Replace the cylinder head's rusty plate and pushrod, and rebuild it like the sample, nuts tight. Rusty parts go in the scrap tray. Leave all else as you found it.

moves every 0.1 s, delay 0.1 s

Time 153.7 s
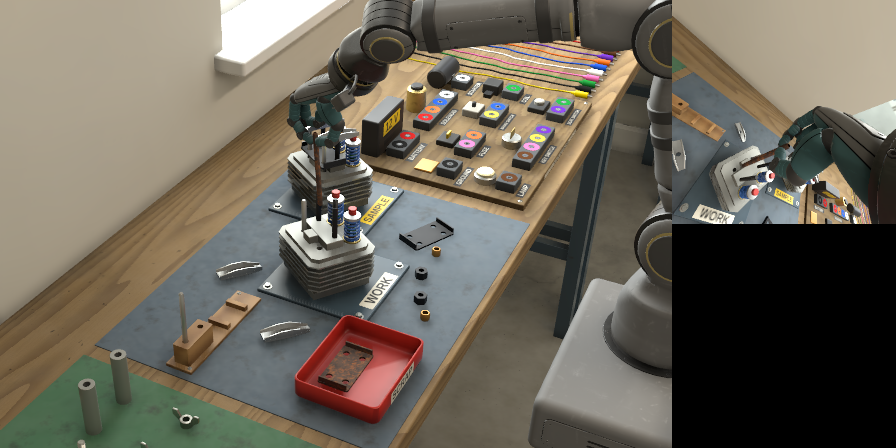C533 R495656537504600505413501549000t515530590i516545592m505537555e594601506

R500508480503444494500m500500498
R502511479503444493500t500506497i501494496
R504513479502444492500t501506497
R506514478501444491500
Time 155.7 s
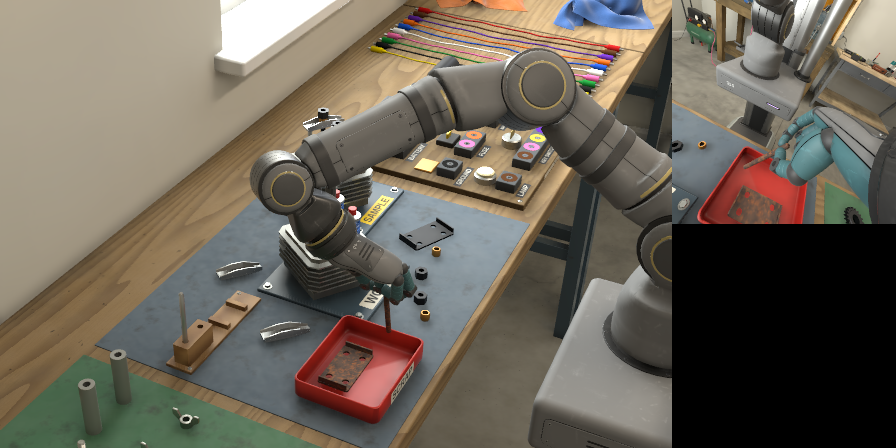C533 R520688497517593533587501452000t514530590i516545592m505537553e558626517

R503504499500497499500
hold
Rt501504498i501496497
Rt501503499i501497498m500500501
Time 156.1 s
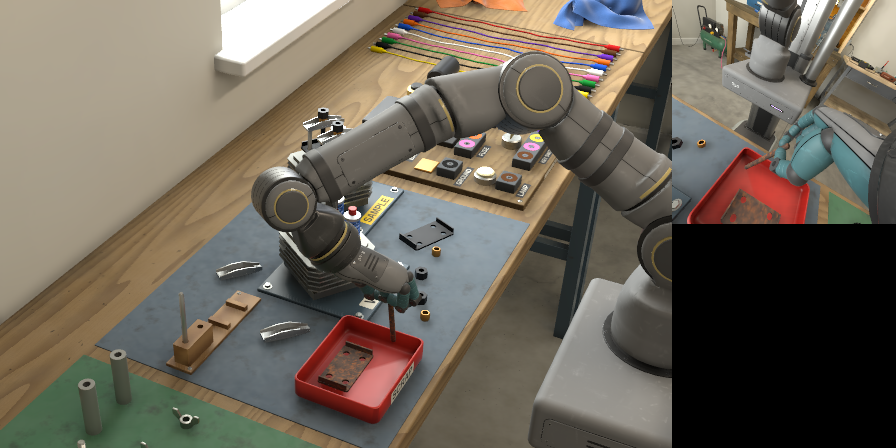C533 R520689497517593534589500454000t514530590i516545592m505537553e558626517

Rm500500502
hold
hold
R501506504
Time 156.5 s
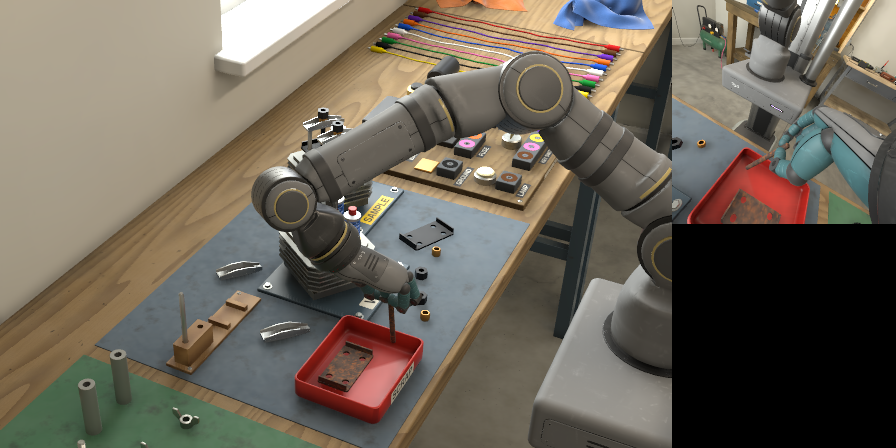C533 R520689497517593534589500454000t515530590i516545592m505537555e558626517

R502512506
R502519505i500496498
R500521500499500500500
R495519492498500501500
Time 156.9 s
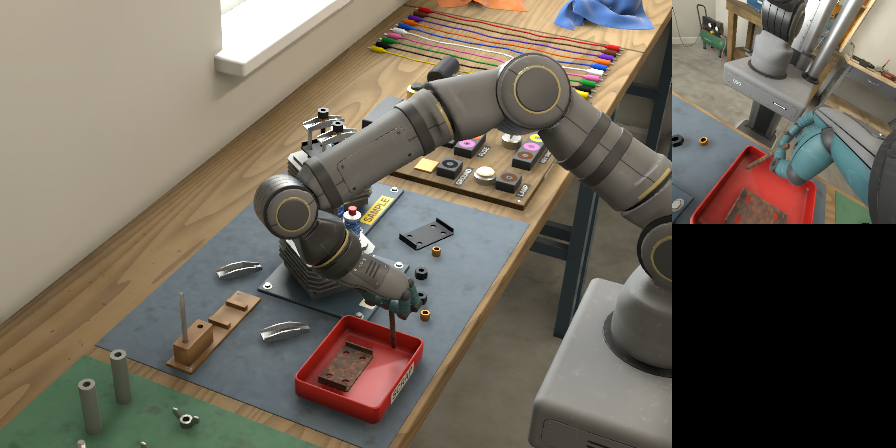C533 R521695498517593533589500454000t515530590i516545592m505537555e557628518

R491516484496500502500t501504498
R488515479495500503500m500500499
R487517477494500503500
R487520479494501503500
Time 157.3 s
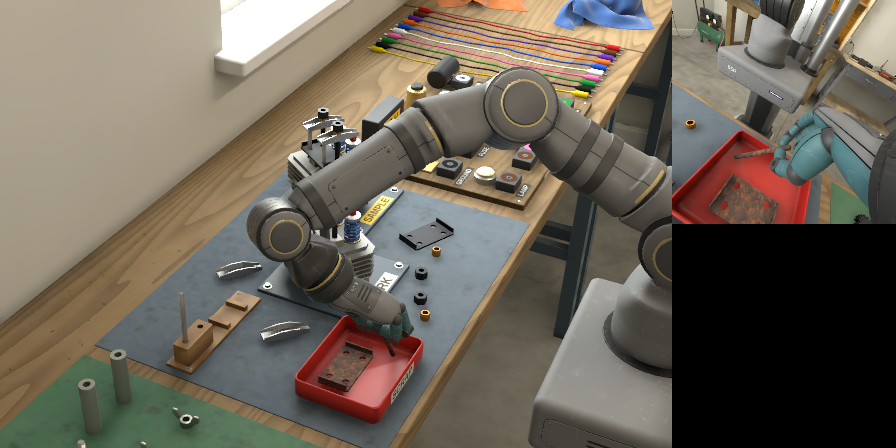C533 R517701492515595529589500454000t515530590i516545592m505537554e554632516

R488523480494500503500i501495497
R490526483494500503500
R491527486494500503500t500505498m500500499
R493526491495500503500t500504498i501496498
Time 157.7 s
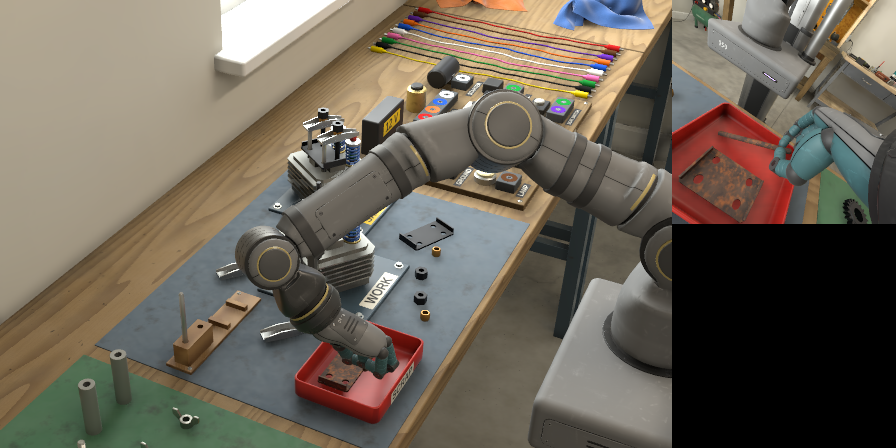C533 R513710485512597522589500454000t515530590i516545592m505537554e550639514

R495521494496500503500t500503499i500497499m500500501
R498513497
Rm500500502
hold
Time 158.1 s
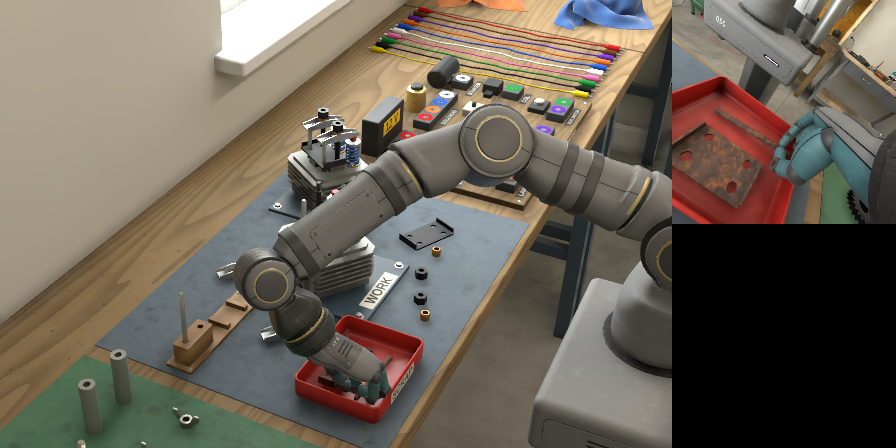C533 R511715483510598519589500454000t515530590i516545592m505537555e548642514

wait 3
Rt500501499i500498499
Rt500499500i500499500
R500497501i500501500
R500495500t500498500i500502500
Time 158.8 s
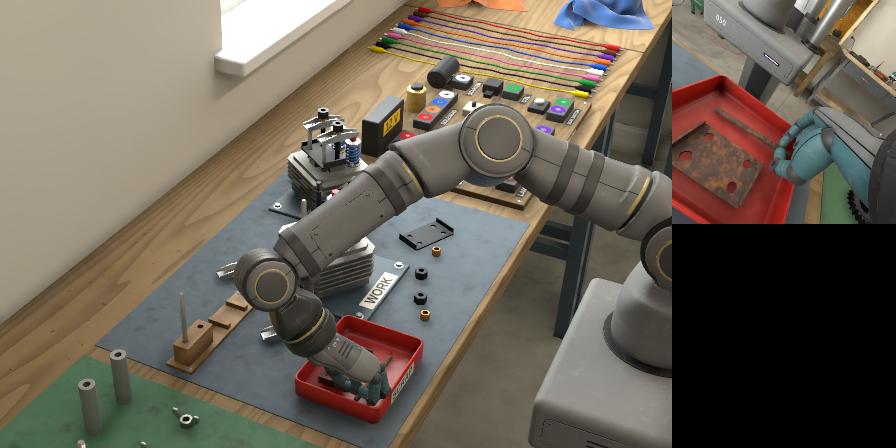C533 R511715483509598519589500454000t515529591i516545592m505537555e549641514

R500489500t500498500i500503500
R500483501t500493500i499509499m500499502
R500473501500502500500i499509499m500499504
R497465502500505501500t500497500m500500505
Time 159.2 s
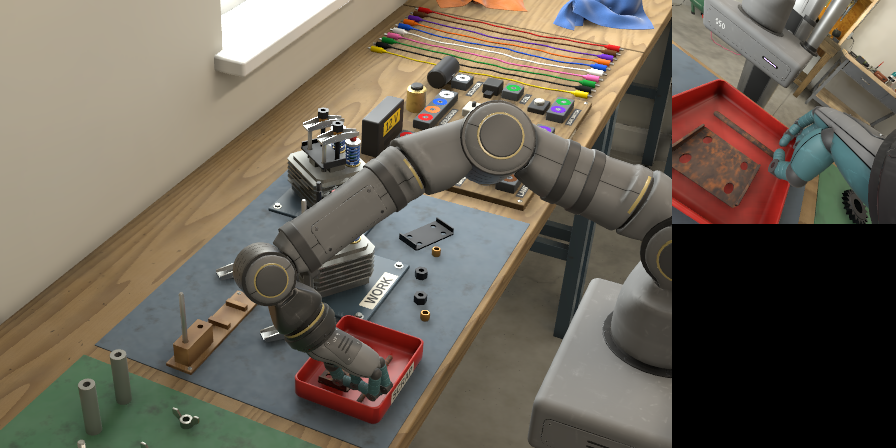C533 R511711483509598519589500454006t515525590i515551592m505537557e550639514

R490462504500517503500m500500504
R481464508500531506500m500500503
R473470511501543508500
R469474512501549510500
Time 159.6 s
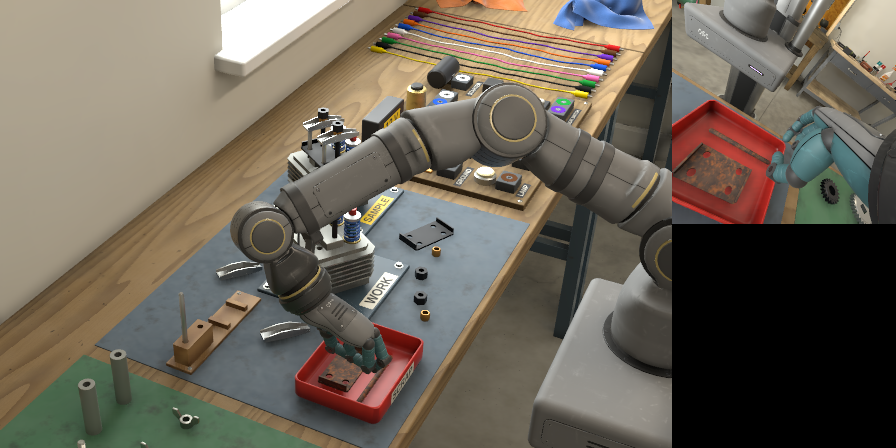C533 R507699484509598517575504434009t515524591i515555591m505536561e553633517

R468479512501552510500
R468482512501553510500
R468485512500553509500
R467486512500552508500
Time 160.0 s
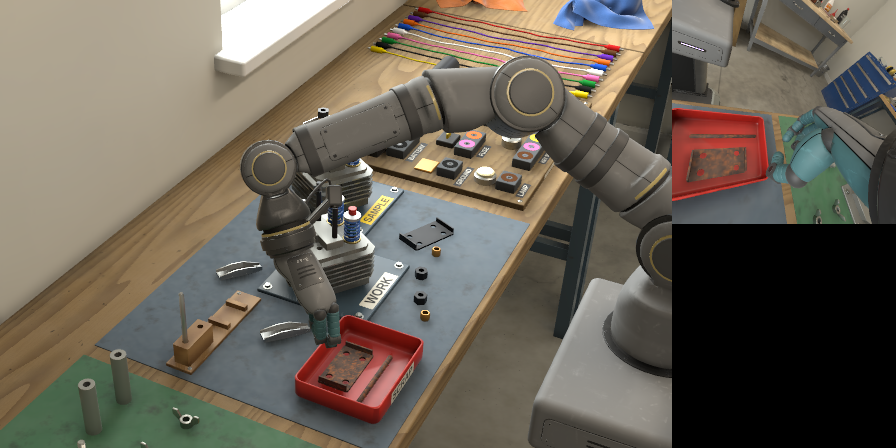C533 R496692488507599514522512403009t515524591i515555591m505536562e560626522

R467487511499552508500
R467488512500552508500
R468490512500553507500
R468491512500553507500
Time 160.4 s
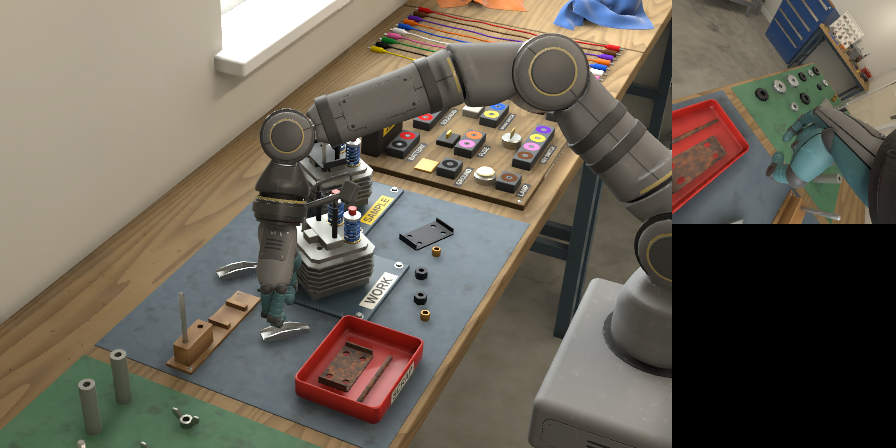C533 R484687493506599510459511410009t515524591i515555591m505536562e566619521

R468492511499553506500
R468492511499553506500
R468494511499553505500
R468495511499553505500
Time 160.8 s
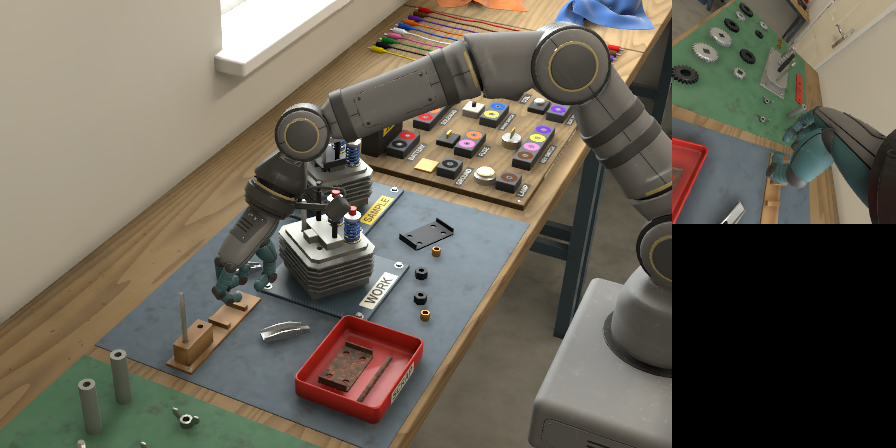C533 R473685497504600506412507453009t515524591i515555591m505536562e568614512

R467496511499553505500
R467497511499552504500
R469499510499549503500
R473502509499544503500
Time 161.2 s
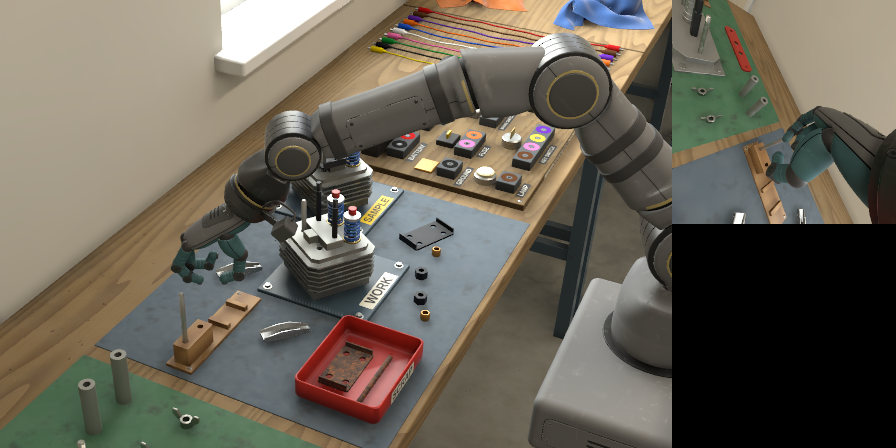C533 R462684501502600501401502514009t515524591i515555591m505536562e562618499

R480506506500533502500
R488508504501521501500
R494507502501511500500
R498504502
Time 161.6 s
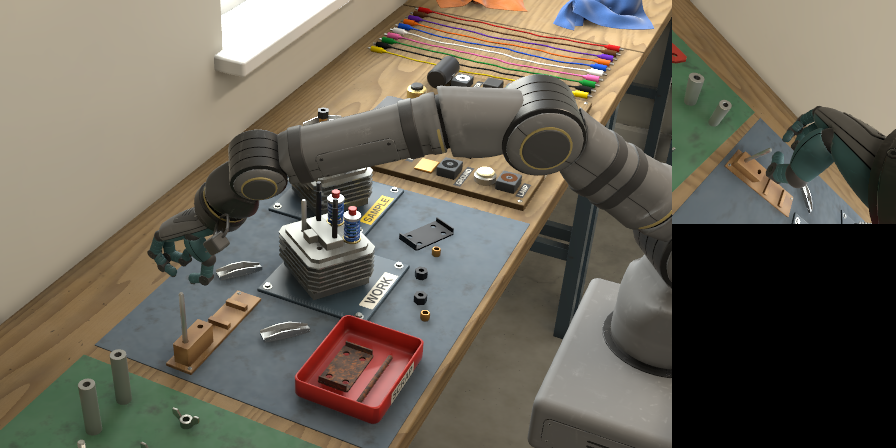C533 R455685503500600500413500550009t515524591i515555591m505536562e556625492

hold
hold
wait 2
R500504502
R499510502
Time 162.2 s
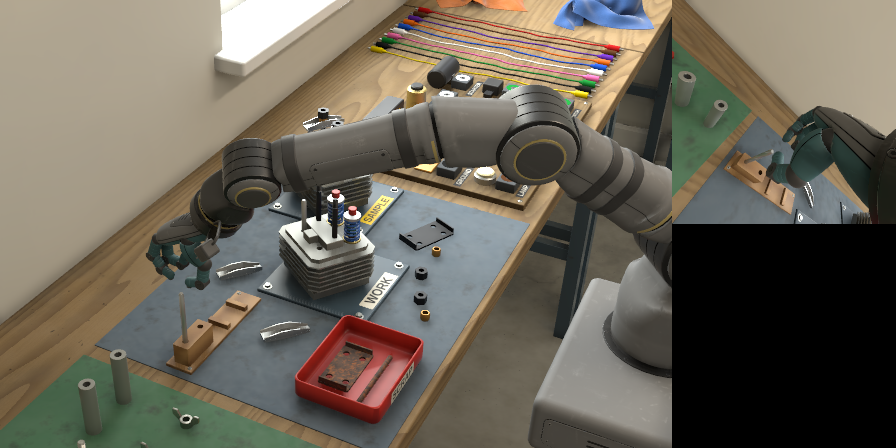C533 R454686503500600500414500552009t515524591i515555591m505536562e556626492

R499516503
R499520502
R500519502
R500516501
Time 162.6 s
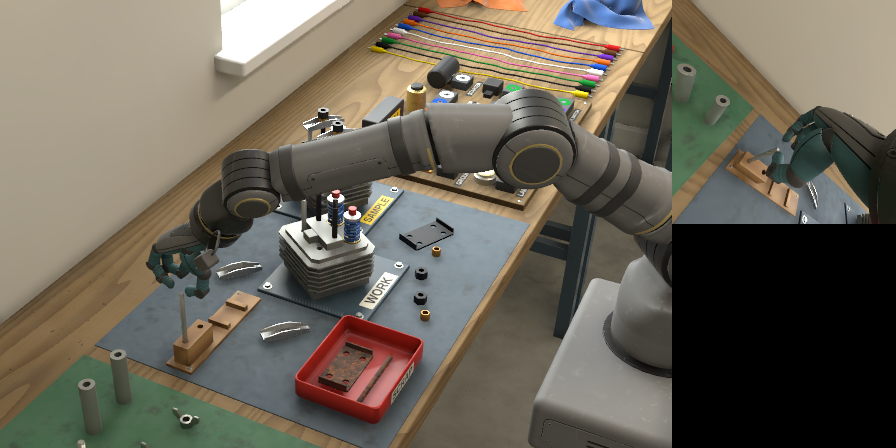C533 R454692504501600500414500552009t515524591i515555591m505536562e554628492

R501509501
hold
hold
hold
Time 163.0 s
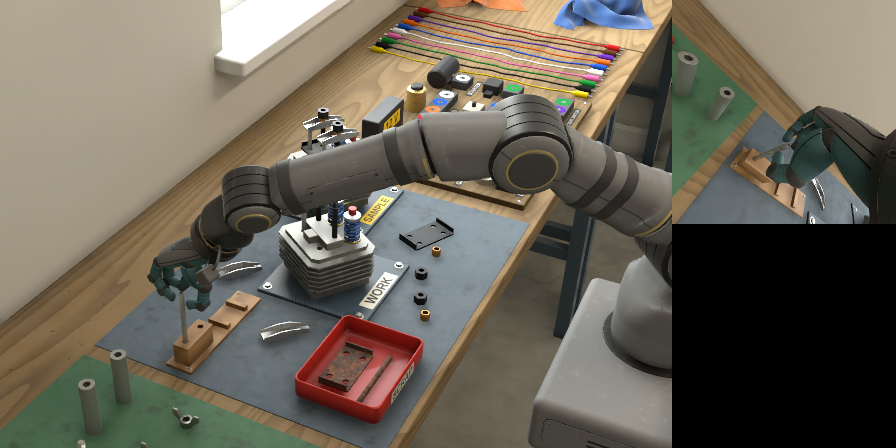C533 R454695504500600500414500552009t515524591i515555591m505536562e554629491

Rt500505500i500495500
hold
hold
R500500501i501495500
Ri501495500
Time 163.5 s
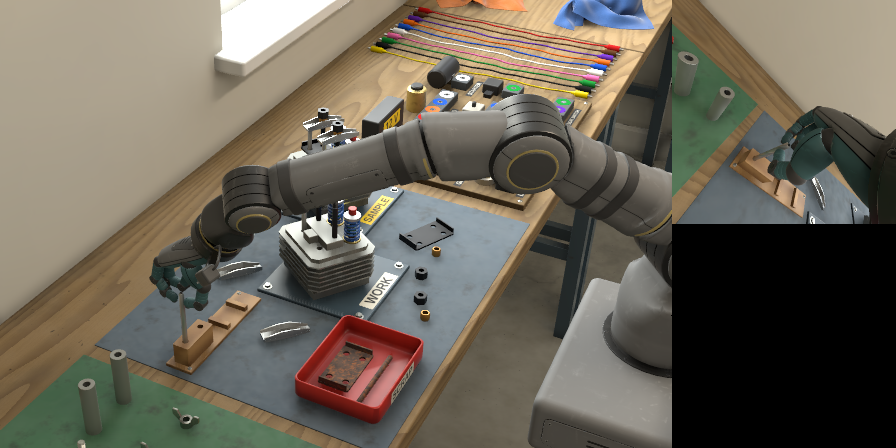C533 R454695504500600500414500552003t515528591i515551592m506536562e554629491

Rt500501500i501495500
Rt500503500i500495500
Rt500499500i500499500
Rt500501499i500498499
